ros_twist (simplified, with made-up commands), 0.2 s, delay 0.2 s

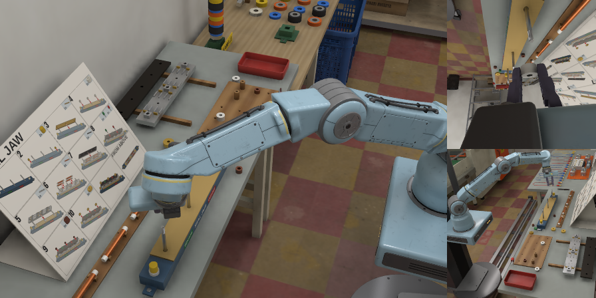R 601 393 164, 20 -39 -90, 88 47 -1, 23. Base. Camera 238 1097 1003, 25 -71 -66, -94 -33 0

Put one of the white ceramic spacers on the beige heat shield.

twist: {linear: {x: -0.001, y: 0.004, z: -0.049}, angular: {x: 0.00, y: 0.00, z: 0.00}}
gripper: {position: 0.014}
cmd_vel: {linear: {x: 0.000, y: 0.000}, angular: {z: 0.00}}
